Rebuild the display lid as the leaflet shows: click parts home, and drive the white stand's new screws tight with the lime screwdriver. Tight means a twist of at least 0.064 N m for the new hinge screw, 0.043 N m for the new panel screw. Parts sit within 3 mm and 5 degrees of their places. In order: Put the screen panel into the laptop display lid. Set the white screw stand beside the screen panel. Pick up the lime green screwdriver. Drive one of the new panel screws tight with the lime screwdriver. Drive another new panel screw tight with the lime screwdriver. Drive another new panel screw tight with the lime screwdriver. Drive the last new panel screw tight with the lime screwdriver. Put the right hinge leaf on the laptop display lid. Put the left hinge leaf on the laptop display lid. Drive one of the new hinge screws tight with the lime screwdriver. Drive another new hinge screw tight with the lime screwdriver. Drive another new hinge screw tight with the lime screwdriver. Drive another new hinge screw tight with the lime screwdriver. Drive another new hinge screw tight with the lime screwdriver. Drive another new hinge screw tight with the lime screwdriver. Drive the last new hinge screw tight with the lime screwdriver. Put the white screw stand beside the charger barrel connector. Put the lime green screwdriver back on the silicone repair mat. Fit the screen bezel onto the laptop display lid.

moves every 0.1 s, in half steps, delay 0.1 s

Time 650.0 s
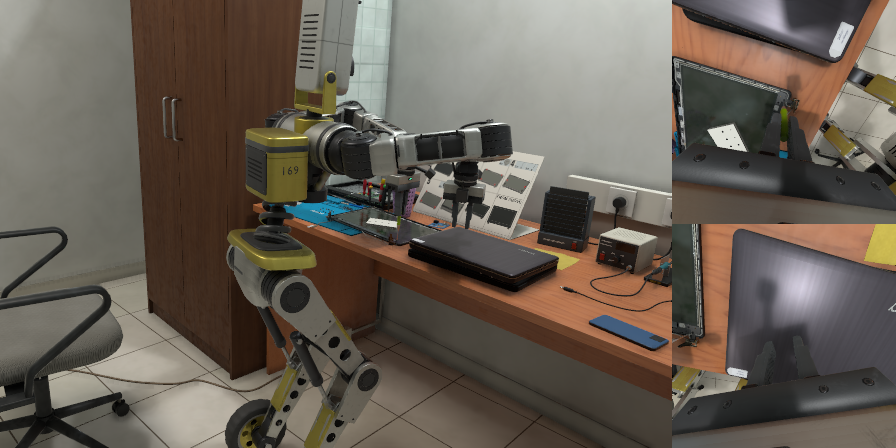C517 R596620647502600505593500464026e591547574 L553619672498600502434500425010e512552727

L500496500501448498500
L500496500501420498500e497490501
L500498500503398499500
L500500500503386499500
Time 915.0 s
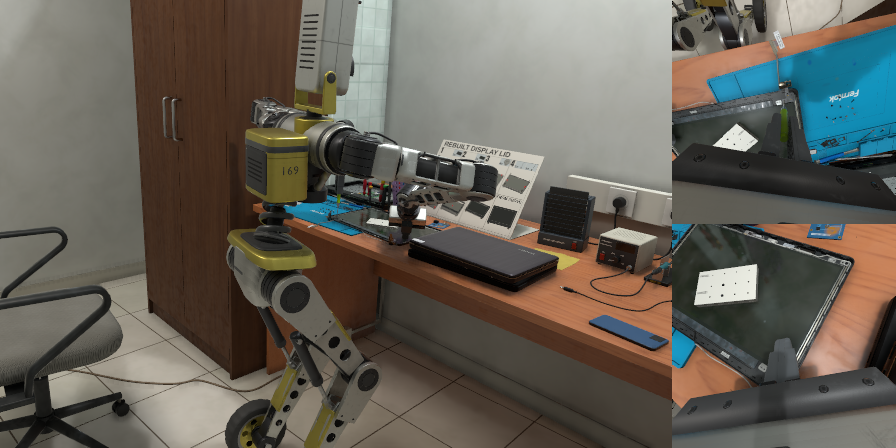C517 R561640683507578563599502487000e590574589 L506617726497600502490498600010e439553744

L502504501496624501500
L502504501496624501500
L499504502497622501500
L499506502497622501500
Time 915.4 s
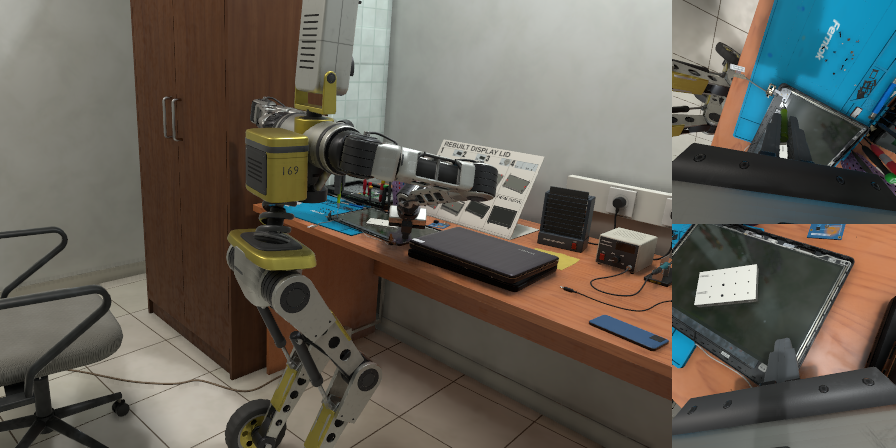C517 R561640683507578563599502487000e590574589 L506617726498600502572500569010e438554744

L499506502497622503500e500498500
L502504501497622503500
L502504501497622503500
L500504500497622503500
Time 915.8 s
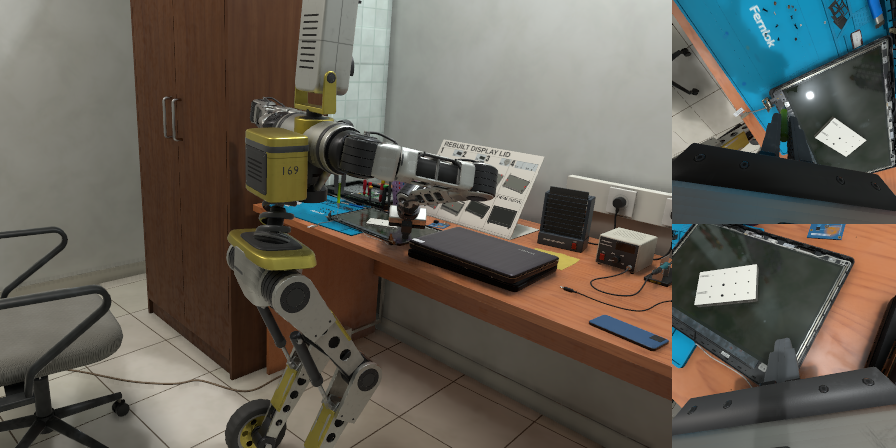C517 R561640683507578563599502487000e590573589 L506617726498600502599502486010e439554744

L500506500497622501500e498498499
L500506500497620501500
L502504501497620503500
L502504501497622503500
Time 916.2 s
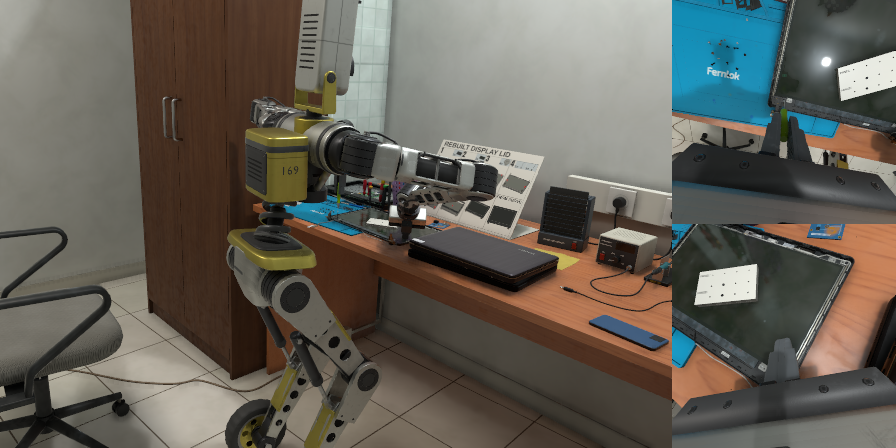C517 R561640683507578563599502487000e590573589 L506617726498600502551502414010e439554744

L500506500497614501500
L500506500500572500500e503496499
L500504500500528500500
hold
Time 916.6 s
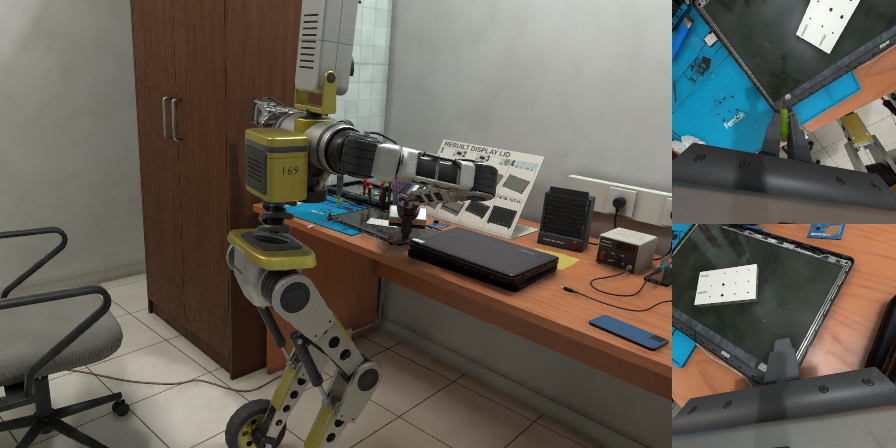C517 R561640683507578563599502487000e590573589 L507618726498600502488502401010e439553744

hold
hold
L500500500
L500496500500490500500
L502494501500450500500
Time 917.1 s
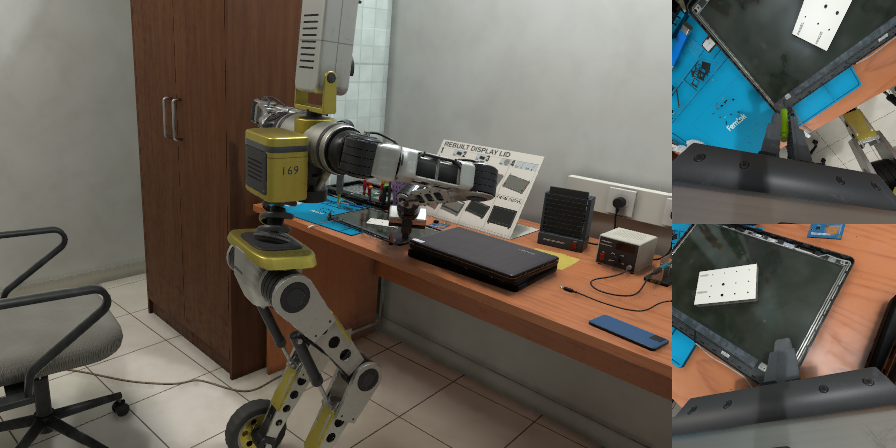C517 R561640683507578563599502487000e590573589 L506617726498600502488502401010e439553744

L501496503501404498500
L499500502503384499500
L499500502503380499500
L500500500503380497500e501496498
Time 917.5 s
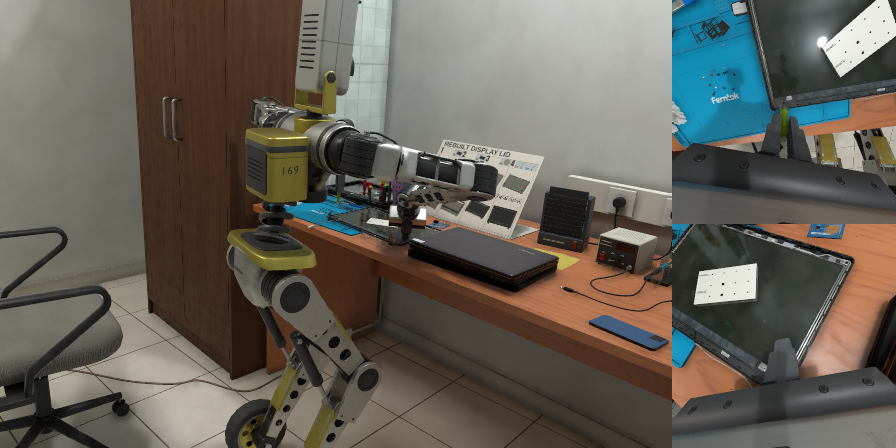C517 R561640683507578562599502487000e590573589 L506617726498600502563503422010e439554744

L500500500503380497500
L500500500503380497500
L500500500501378498500
L498500499501378498500
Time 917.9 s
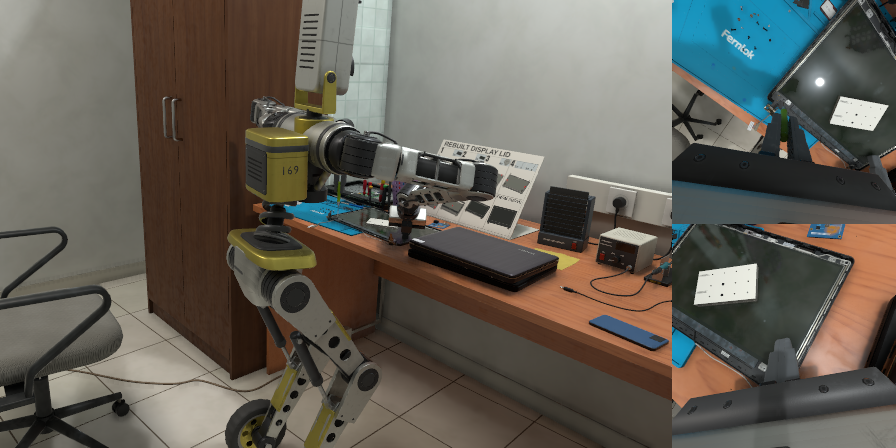C517 R561640683507578562599502487000e590573589 L506617726498600502600502501010e438554744

L498500499503380499500e498498499
L500502500503380499500
L502502501503388499500
L500506500503430499500
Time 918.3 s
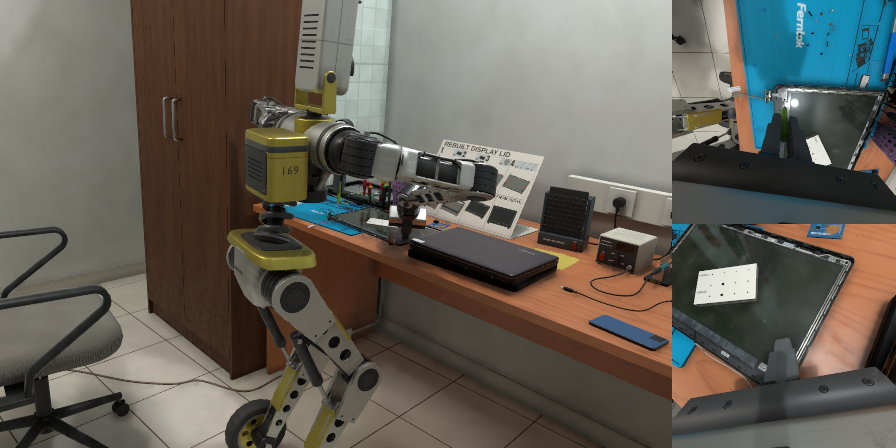C517 R561640683507578562599502487000e590573589 L506617726498600501570500571010e438554744

L500508500501474498500
L500506500
L500504500500508500500
L500506500499550502500
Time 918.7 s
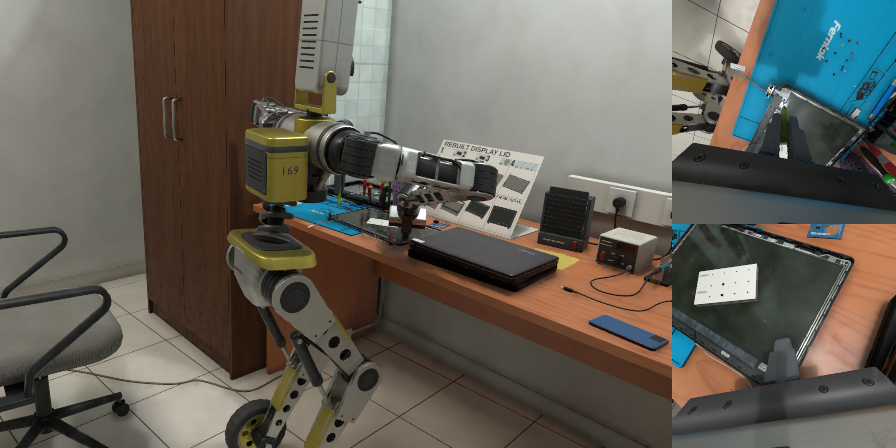C517 R561640683507578563599502487000e590573589 L506617726498600502554499584010e438554744

L499506502497596501500e501498498
L499506502497618503500
L500504500497622503500
L500506500497622503500
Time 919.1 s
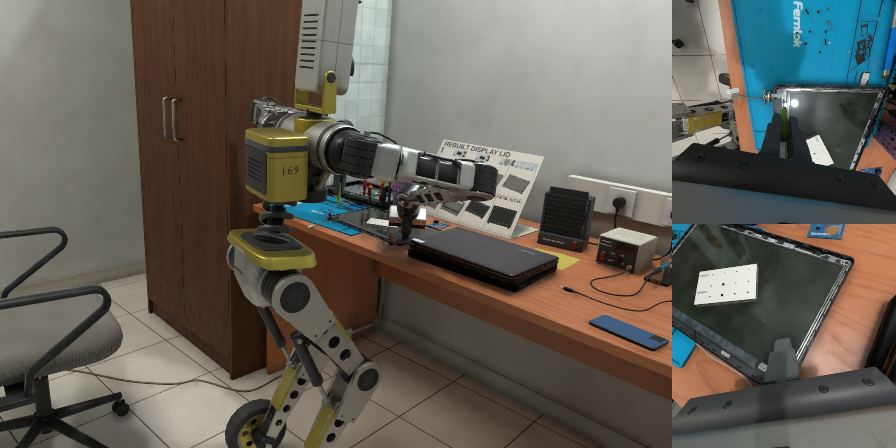C517 R561640683507578563599502487000e590573589 L506617726498600502595501531010e438554744

L500506500497622503500
L501506503497622503500e500492500
L502506501497622503500
L502504501497622501500
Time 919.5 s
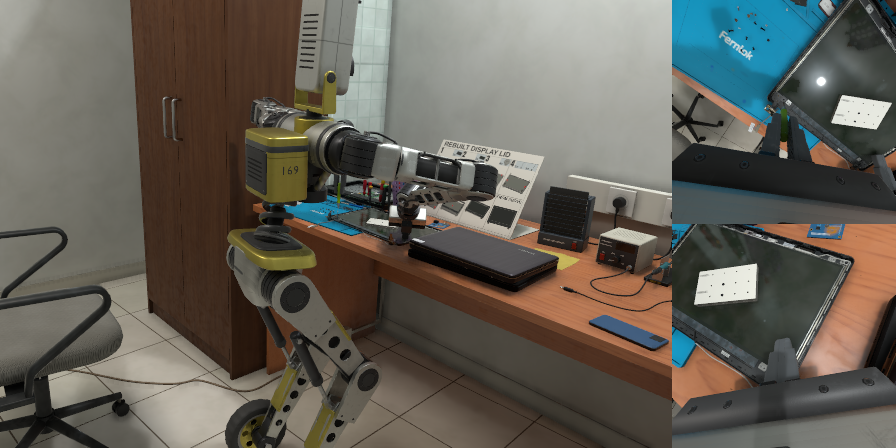C517 R561640683507578563599502487000e590573589 L506618726498600502583503445010e439553744

L500504500497622501500
L500506500497622501500
L500506500497614503500
L500506500497572501500
